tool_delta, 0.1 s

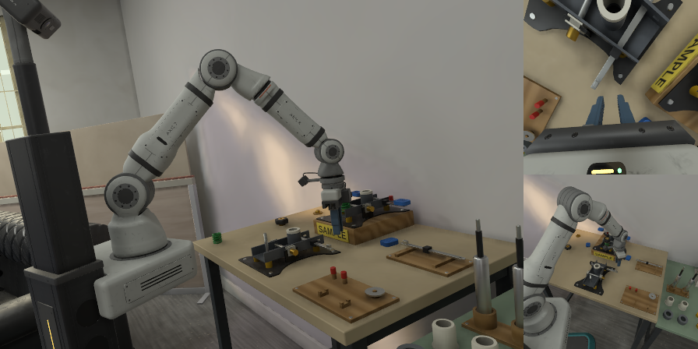R 172 336 1130, 0 100 -1, 38 2 93, 24. Base. Camera 417, -2 13 99, 99 14 0

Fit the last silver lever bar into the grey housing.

R472501503500500464500
